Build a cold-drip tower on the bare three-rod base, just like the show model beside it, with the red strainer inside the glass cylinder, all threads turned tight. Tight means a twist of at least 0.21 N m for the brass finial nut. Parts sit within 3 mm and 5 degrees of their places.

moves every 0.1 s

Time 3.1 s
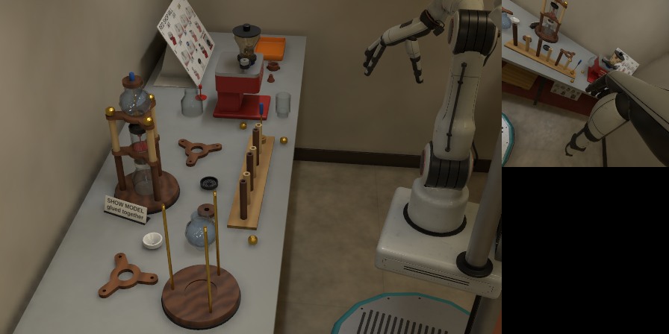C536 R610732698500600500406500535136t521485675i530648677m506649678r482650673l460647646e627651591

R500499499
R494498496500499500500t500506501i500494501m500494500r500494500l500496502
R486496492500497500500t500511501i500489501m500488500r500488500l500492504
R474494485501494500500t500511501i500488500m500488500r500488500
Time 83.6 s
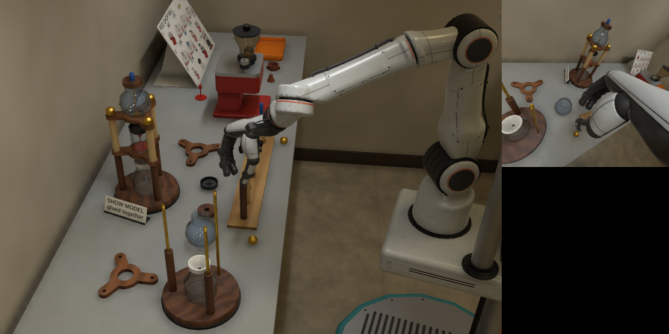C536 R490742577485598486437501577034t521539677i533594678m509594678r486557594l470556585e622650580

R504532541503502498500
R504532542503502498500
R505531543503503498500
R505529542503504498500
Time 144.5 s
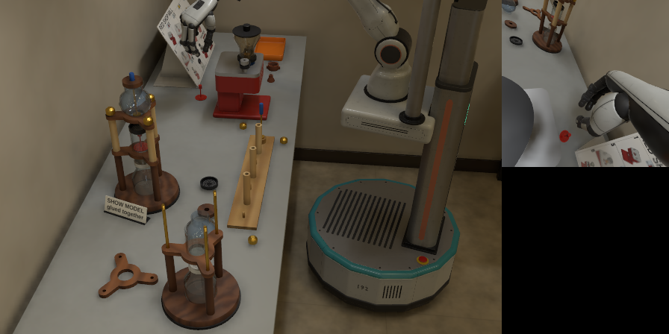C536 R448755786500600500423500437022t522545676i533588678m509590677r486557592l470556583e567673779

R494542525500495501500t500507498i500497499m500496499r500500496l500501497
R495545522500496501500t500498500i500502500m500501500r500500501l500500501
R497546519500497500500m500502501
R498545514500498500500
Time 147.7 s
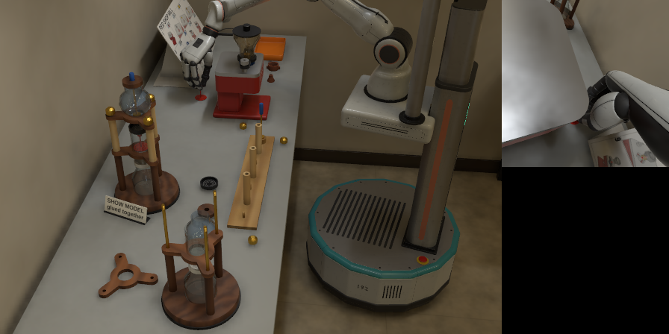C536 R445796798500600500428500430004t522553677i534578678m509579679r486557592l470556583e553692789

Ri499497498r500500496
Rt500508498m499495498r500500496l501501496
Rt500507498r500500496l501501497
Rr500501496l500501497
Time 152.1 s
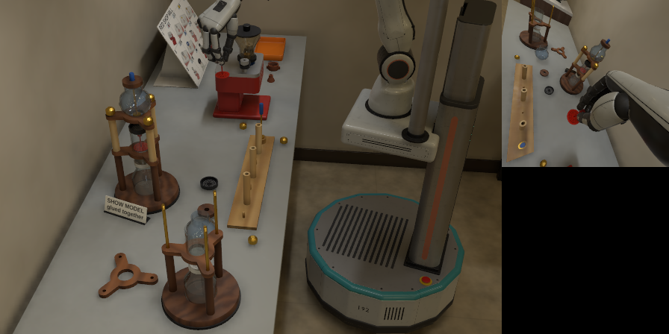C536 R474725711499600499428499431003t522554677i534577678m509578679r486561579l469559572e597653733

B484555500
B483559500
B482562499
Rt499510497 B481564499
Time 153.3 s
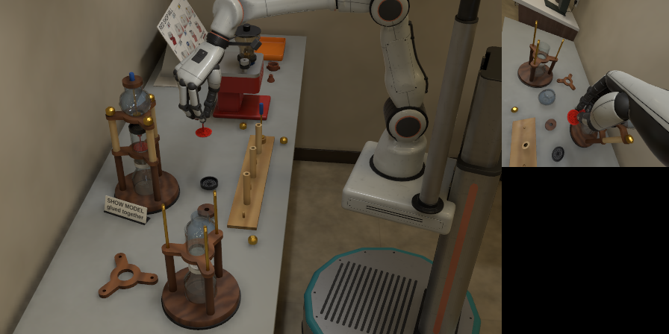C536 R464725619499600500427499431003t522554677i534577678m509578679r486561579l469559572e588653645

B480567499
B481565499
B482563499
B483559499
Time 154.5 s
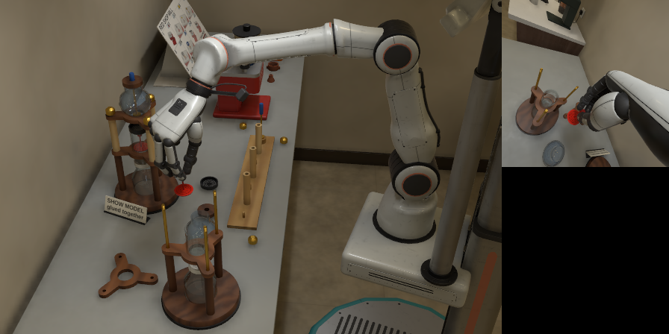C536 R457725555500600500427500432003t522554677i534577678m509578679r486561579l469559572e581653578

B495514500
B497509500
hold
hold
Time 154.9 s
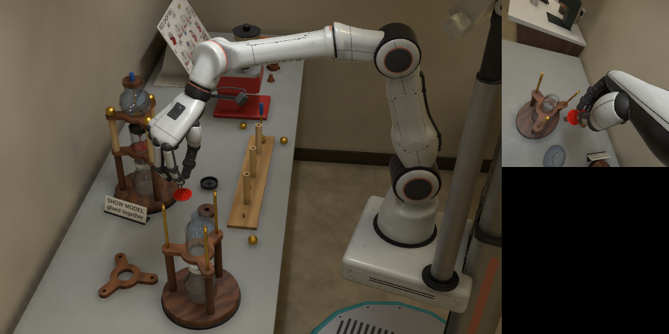C536 R457725552499600500427500432003t522554677i534577678m509578679r486561579l469559572e581653573

hold
hold
R503495495500503500500
R506491490500506500500
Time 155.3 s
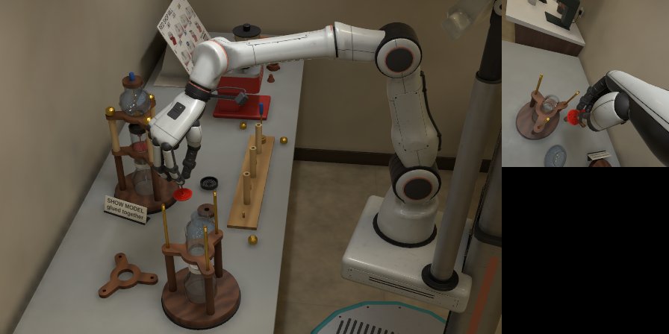C536 R458724551500600500425500434003t522554677i534577678m509578679r486561579l469559572e581653573

R510488482500509500500
R513489477500511500500
R516491472500512501500
R517496469500512501500
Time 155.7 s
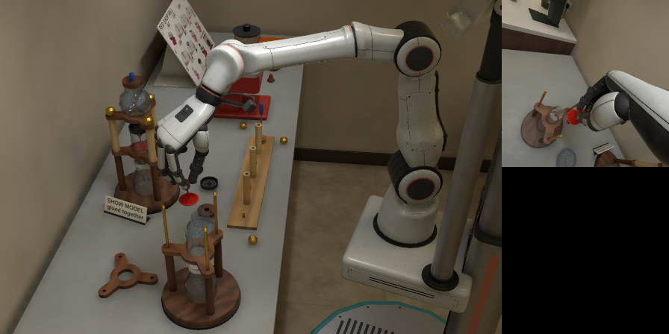C536 R463720540500600499415499448003t522554677i534577678m509578679r486561579l469559572e590651571

R515505472500511500500
R511513478500510500500
R506519488500506500500
R503520495499503500500
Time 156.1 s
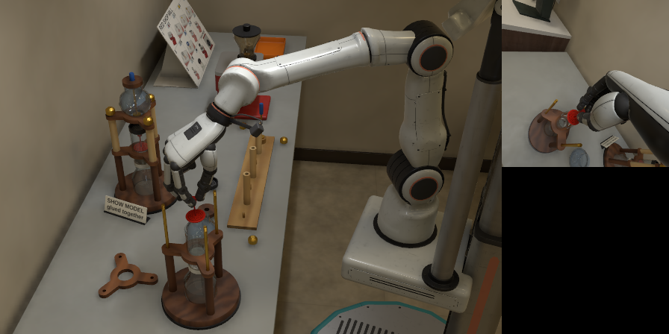C536 R467726532500600500409500458003t522554677i534577678m509578679r486561579l469559572e595651570

R501520499
R501517501
R501509502
R501502501
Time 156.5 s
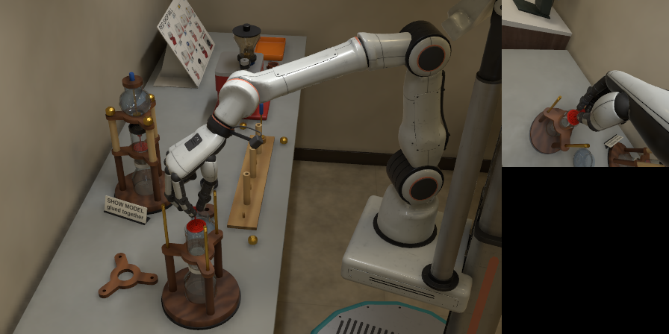C536 R467732532500600499409500459003t522554677i534577678m509578679r486561579l469559572e594651570

hold
hold
R502499501500500501500
R503500502500501503500i499495498
R503502502500501505500
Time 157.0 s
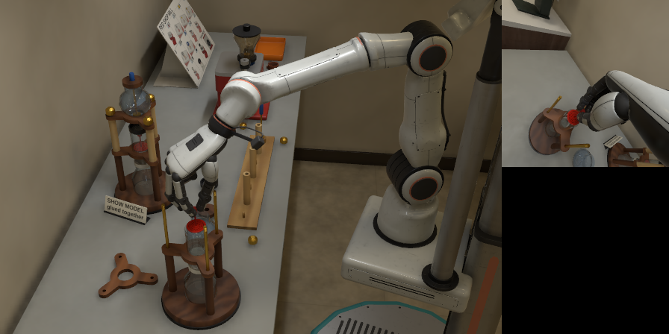C536 R467733532498600499409498459002t522554677i534577678m509578679r486561579l469559572e596650571

R502504502
R502505501t499507498i499498499m500495498
R501505501
R501505501
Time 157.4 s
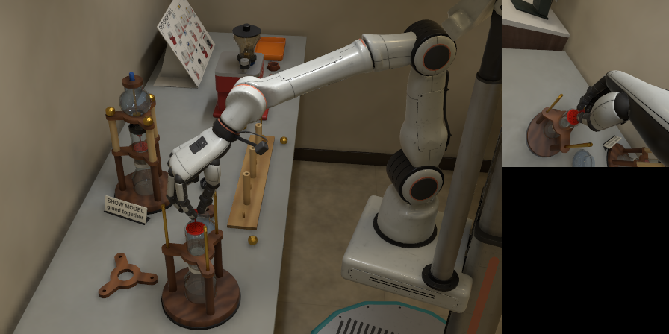C536 R467735532495600499409495460003t522553677i534577678m509578679r486561579l469559572e597650571

R501503501
hold
hold
R501500501
R501506501
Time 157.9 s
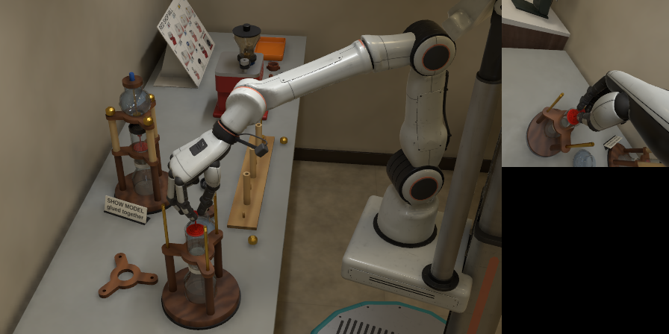C536 R467736532495600499409495460003t522553677i534577678m509578679r486561579l469559572e597650571

R500512500499499500500
R500516500
R501517501
R502517501
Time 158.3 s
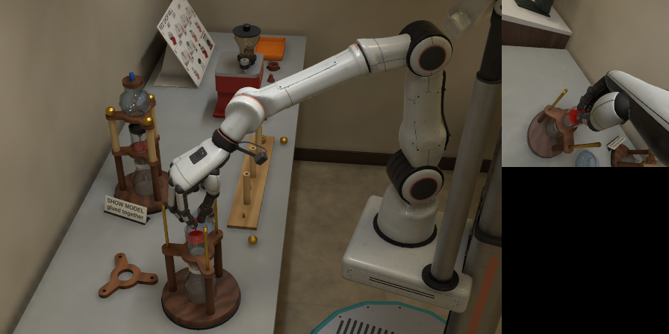C536 R467743532496600498409495459003t522553677i534577678m509578679r486561579l469559572e595651570

R501513501
R501508500
hold
hold
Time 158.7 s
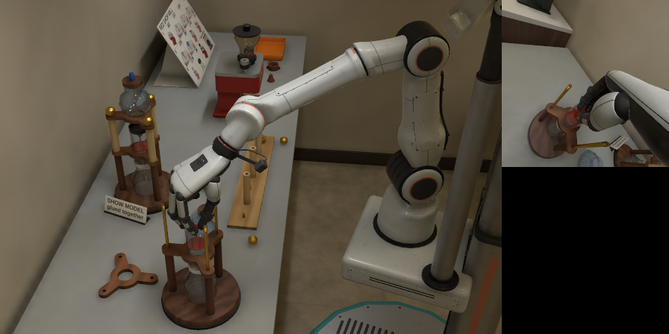C536 R467747532495600498409495459003t522553677i534577678m509578679r486561579l469559572e593651570

hold
R501498501t499504499i499498500m500497499
Rt501500500i500499500m500499500
R501497501t500499500i500501500m500501500
R501496501t500498500i500502500m500502500
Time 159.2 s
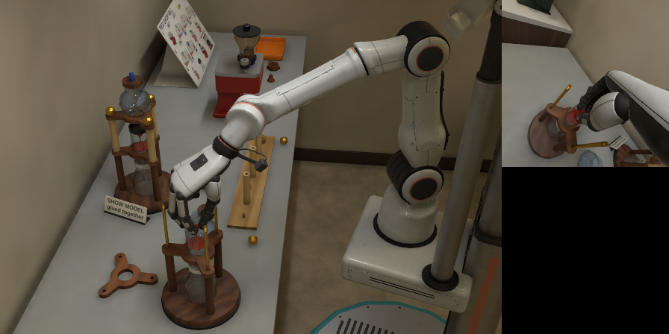C536 R467746532495600498409495459005t522552677i534578678m509579679r486561579l469559572e594651570

R501495501t499498500i500503500m500503500
R501496501t500497500i500503500m500503500
R501497501t500494500i500508500m500508499r500500504l500498504
Rt500495500m500506499r500499506
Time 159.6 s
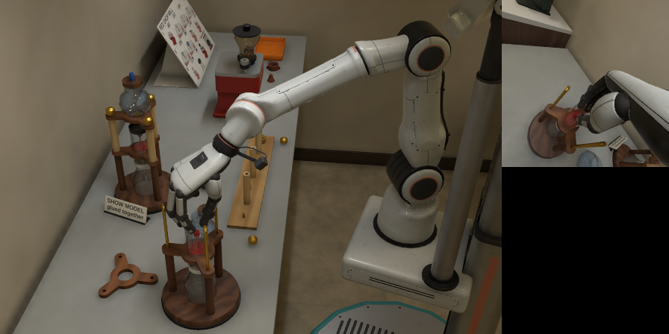C536 R467745532495600498409495459013t522549677i534582678m509584679r486561581l469559573e594651570

Rr500495507l501496505
Rr500498507l501498506
Rt499499500r500501505
Rr500501505l500501504
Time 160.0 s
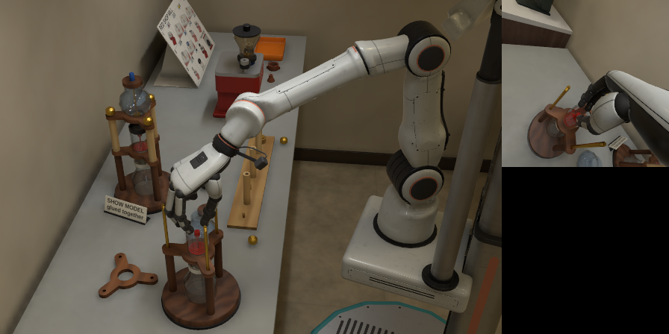C536 R467745532495600498409495459020t521547677i534587678m509588678r486559590l469555581e594651570

Rt499498500l501500503
hold
Rr500499501l501500502
Rr500499501
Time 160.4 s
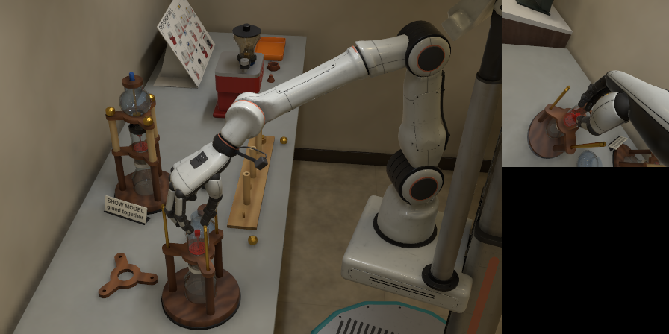C536 R467745532495600498409495459021t521546676i534587678m509588678r486557594l470555585e594651570

hold
R501497501
R501489501
R501477501
R501465501t500501500
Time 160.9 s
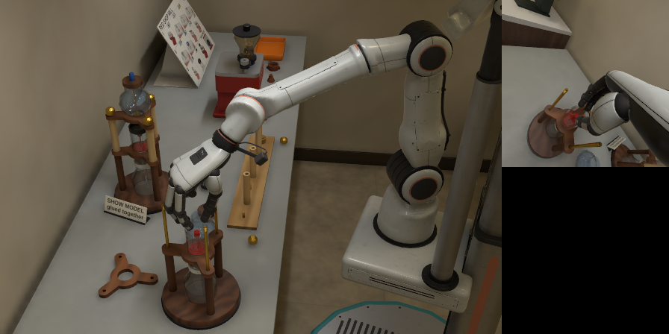C536 R467740532495600498409495459021t521545677i534587678m509588678r486557594l470555585e596651571

R500459502t500498500i500503500m500503500
R497464507t500492500i500509500m500508500
R492473515t500486500i500514500m500513500
R488483530t500484500i500516500m500516500
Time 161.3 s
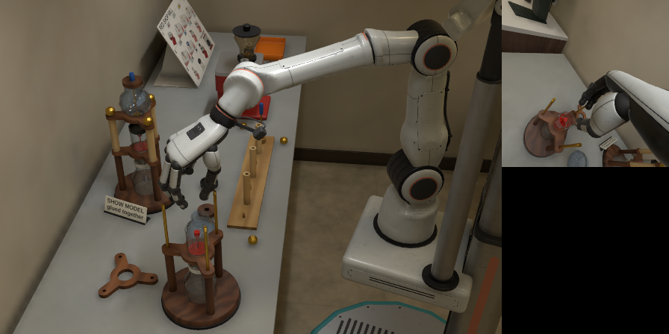C536 R465726535495600498409495459038t521537677i534596678m509596678r486557594l470555585e597650571

R486491544t500483500i500516500m500517500
R489501551500500499500
R495510552
R500517552
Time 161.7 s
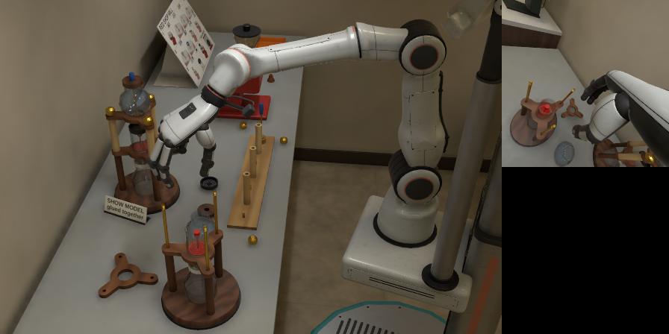C536 R460725555496600498409496459070t521521677i534612678m509613678r486557594l470555585e593651572

R505521551500500499500
R508526549
R509529547
R510530545
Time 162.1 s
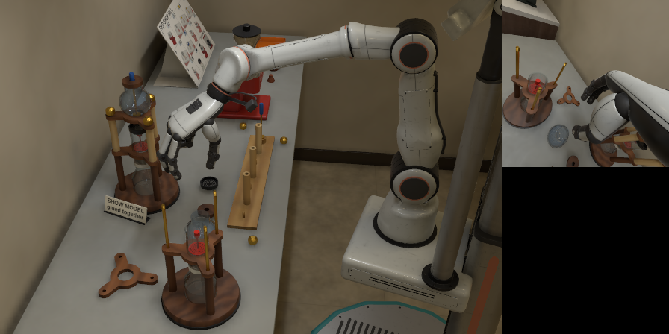C536 R462736576497600497409496458071t521520677i534612678m509613678r486557594l470555585e590651575

R511532544501500499500
R511533543
R510533542
R510534542501500499500
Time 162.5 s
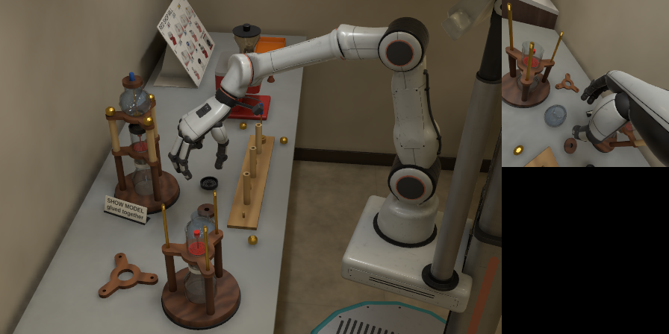C536 R466751595497600497409497458071t521520677i534612678m509613678r486557594l470555585e585652580

R508534541
R507535542
R506535542
R505535541
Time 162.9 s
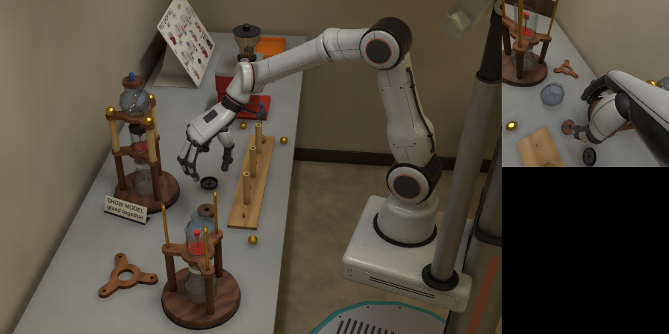C536 R468766613498600498409497458071t521520677i534612678m509613678r486557594l470555585e576656588

R503535540501500499500
R501535541
R498534541
R496534542
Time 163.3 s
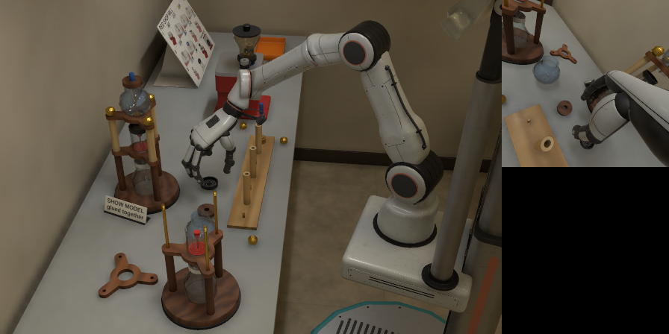C536 R468782631500600498409499458071t521520677i534612678m509613678r486557594l470555585e566663600

R494534542502501500500
R492532541
R490528536
R491522527
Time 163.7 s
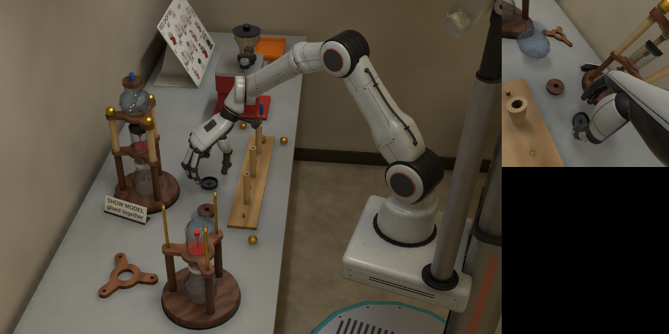C536 R464796649500600498409500458071t521520677i534612678m509613678r486557594l470555585e557675613

R493515516502501501500
R496507508
hold
hold
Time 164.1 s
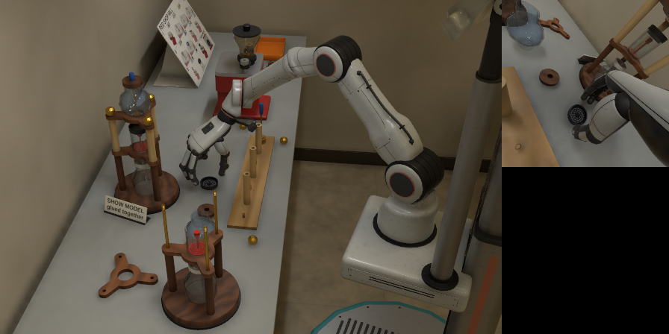C536 R462801654500600499409500459071t521520677i534612678m509613678r486557594l470555585e554680616

hold
hold
hold
hold
R500499498
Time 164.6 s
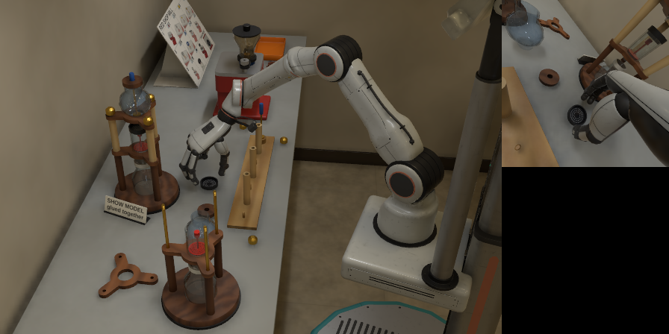C536 R462800654500600500409499459071t521520677i534612678m509613678r486557594l470555585e555679616

hold
hold
hold
R502505500
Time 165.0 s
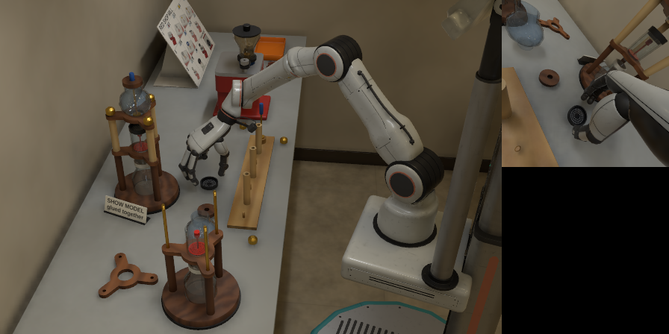C536 R462800653500600500409499459071t521520677i534612678m509613678r486557594l470555585e554679616

R503511500
R503514500500501500500
R502512500
R501507499
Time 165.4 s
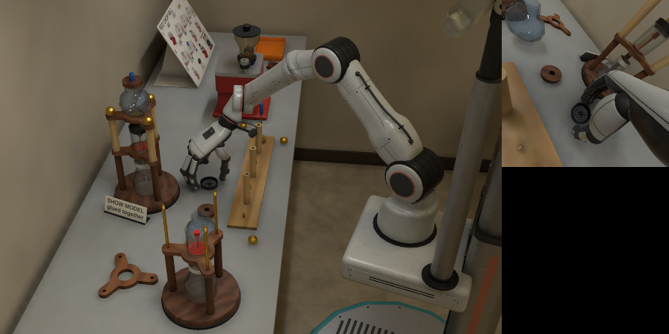C536 R462806653500600500408500460071t521520677i534612678m509613678r486557594l470555585e553681617

hold
hold
Rt500505500i500497500m500497500
Rt500507500i500495500m500495500
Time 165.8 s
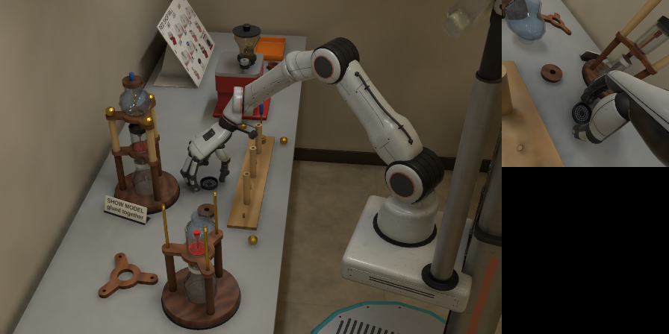C536 R462807653500600500409500460067t521523677i534610678m509611678r486557594l470555585e553681617

Ri500495500m500495500
Rt500504500i500495500m500495500
Rt500504500i500495500m500495500
Ri500495500m500495500
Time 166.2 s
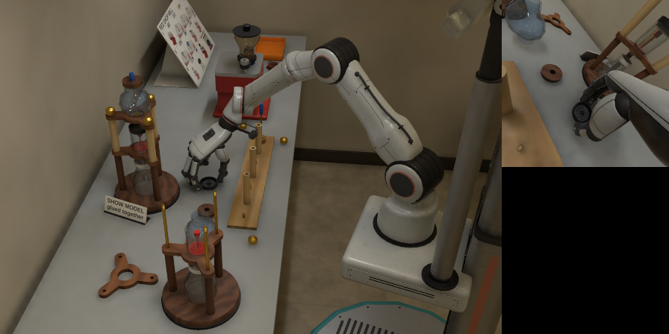C536 R462806653500600500409500460054t521528677i534604678m509604678r486557594l470555585e553681617

Rt500504500i500495500m500495500
Rt501500500i500499500m500499500
R501499500t501505499i500498499m500498499r500500499l500500499
Rt501511498i499496499m500497498r500500496l500500496
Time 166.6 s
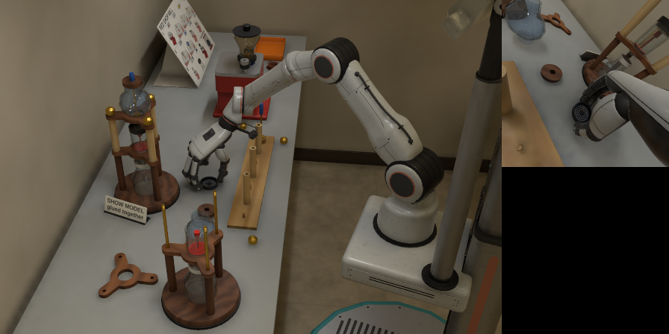C536 R462806654500600500409500460053t522529677i534603678m509603678r486557593l470555584e553681617

Rt501514498i499494499m499495499l501500496
Rm499495499r500500496l501501496
Rt500512498i499492499m500494499r500500496l501501496
Rr500500496
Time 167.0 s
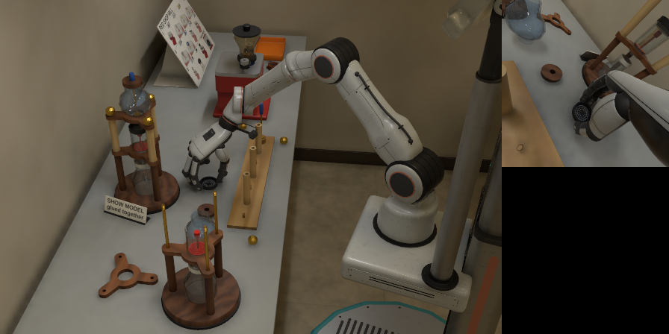C536 R462806654500600500409499460051t521530677i534603678m509602678r486557587l470556578e553681617

Rr500501496l500501497
Rr500501496l500501497
hold
R500498499r499501496l500501497
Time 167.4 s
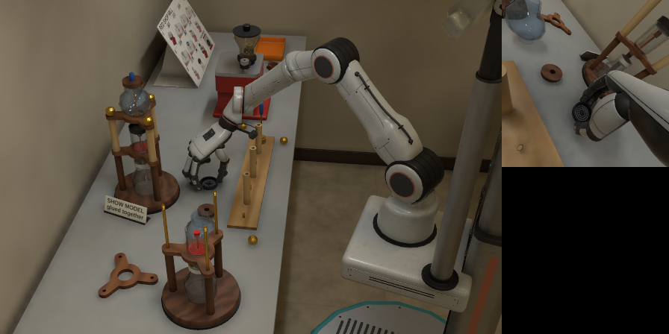C536 R462806654500600500409499460051t521530676i534602678m509602678r487558583l470557575e553681617

R500492497
R501484493
R502477482r500502499l500501499
R503473470500499500500
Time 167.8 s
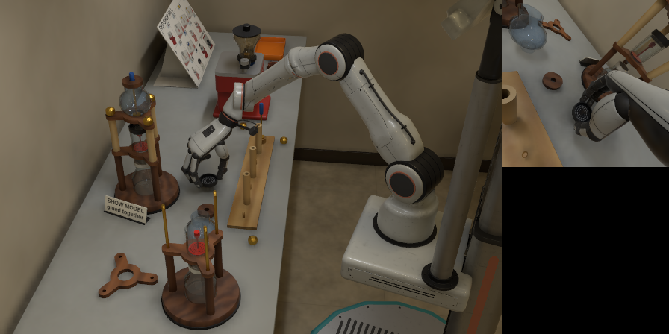C536 R463799648499600500409499460051t521530676i534602678m509602678r486559580l469559573e555677614

R503469461501499500500
R504466457r499502499
R503465456
R502464456500500500500
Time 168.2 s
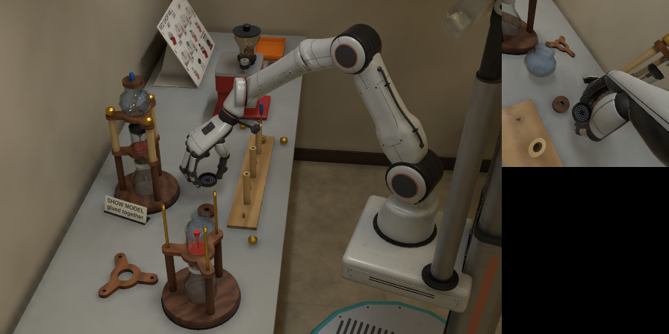C536 R464785630499600502409499459051t521530676i534602678m509602678r485561579l469559572e563665601

R502464457
R502464458
R501463458
R500463459500500500500
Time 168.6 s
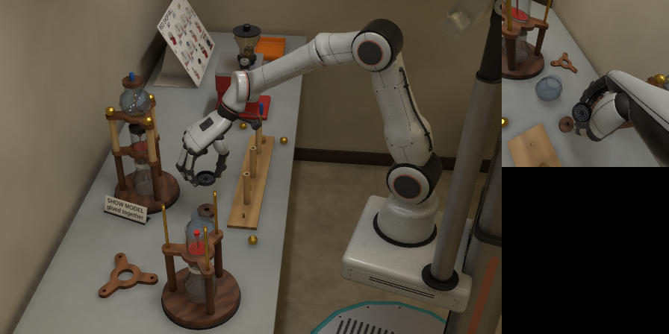C536 R465772614498600502409499459051t521530676i534602678m509602678r485561579l469559572e573657589

R500463459
R499462459
R499461459
R498462461499501500500
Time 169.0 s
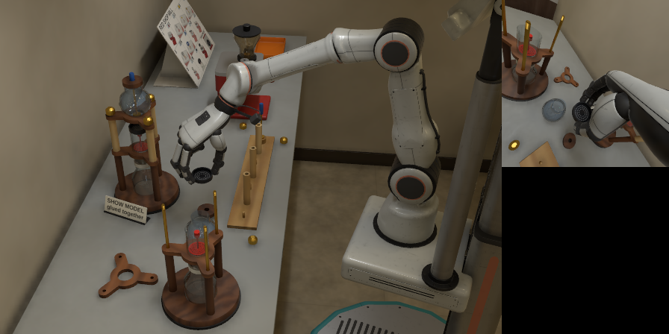C536 R464754594498600503408499460051t521530676i534602678m509602678r485561579l469559572e583653580

R497462461
R497461460499501500500
R497462460499501500500
R496463459499501500500
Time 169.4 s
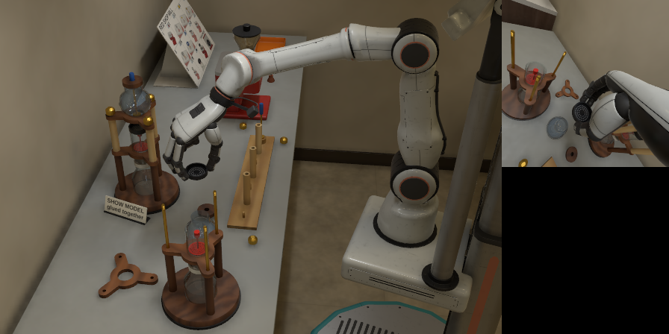C536 R463737576498600503408499462051t521530676i534602678m509602678r485561579l469559572e591651575

R496467458499501499500
R497469455
R500475452498500500500
R503481450498499500500
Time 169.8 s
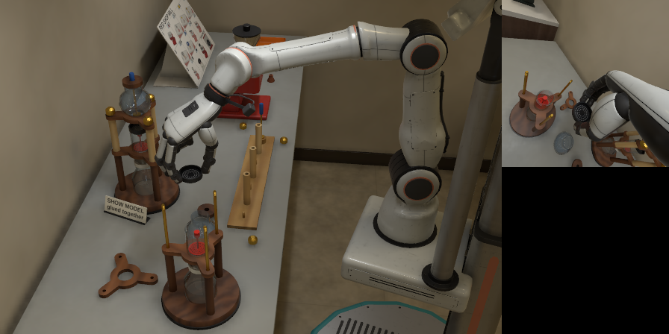C536 R463726556499600501407500463051t521530676i534602678m509602678r485561579l469559572e594651572

R507489448498498500500
R509495449498498500500
R509500456498497500500
R508504466
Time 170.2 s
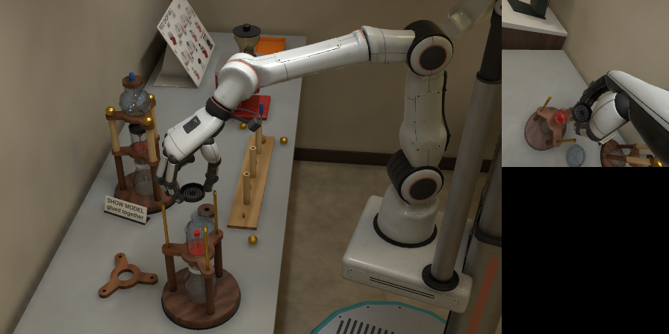C536 R466724535499600500408500460051t521530676i534602678m509602678r485561579l469559572e596651571

R505513482
R503522494499499500500
R501530501
R501532502
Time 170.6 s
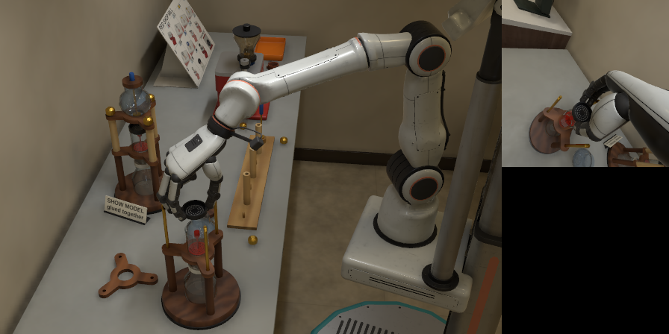C536 R467735532500600500409500459051t521530676i534602678m509602678r485561579l469559572e594651570

R501528501
R501521501
R502511501
hold
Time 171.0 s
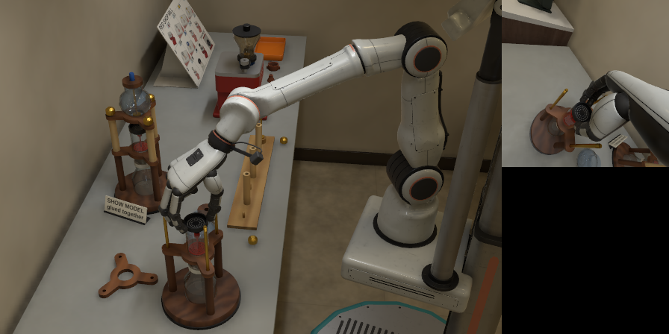C536 R467743532500600500409500459051t521530676i534602678m509602678r485561579l469559572e592651570

hold
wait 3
R501499502
hold
hold
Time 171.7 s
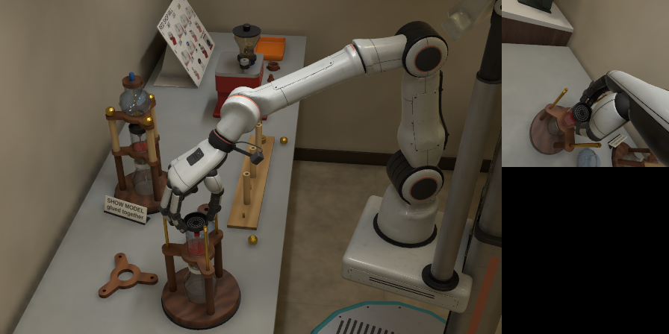C536 R467743532500600499409499459051t521530676i534602678m509602678r485561579l469559572e593651570

hold
R501501501
R501503501499500500500
R500504501
R500504502
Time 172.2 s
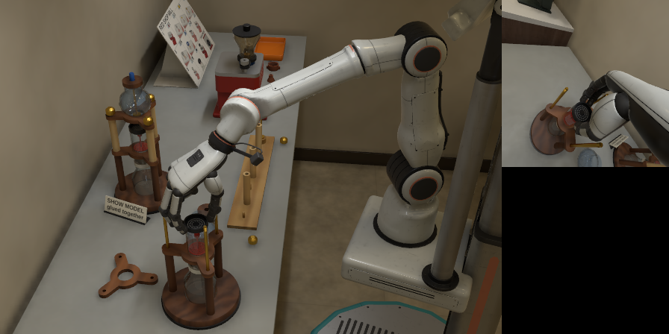C536 R467744532500600499409499459051t521530676i534602678m509602678r485561579l469559572e592651570

R501504501
R501505501
R501505500500500501500
R501498501500500500500
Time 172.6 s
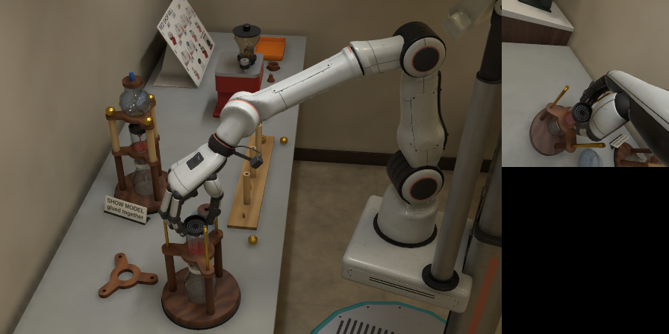C536 R466746532499600499409499459051t521530676i534602678m509602677r485561579l469559572e591651570

hold
R501499501
hold
hold
hold
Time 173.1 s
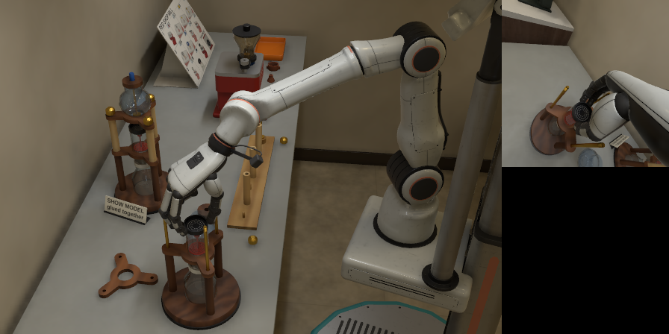C536 R467745532500600499409499459051t521530676i534602678m509602678r485561579l469559572e592651570

R501495501499500501500
R501492501
R501493501
hold
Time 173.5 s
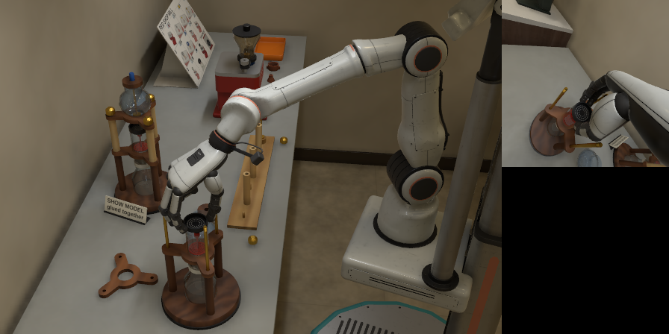C536 R467743532499600498409498459051t521530676i534602678m509602678r485561579l469559572e593651570

hold
hold
R501500500500500499500
R500501500499500498500
R500503500
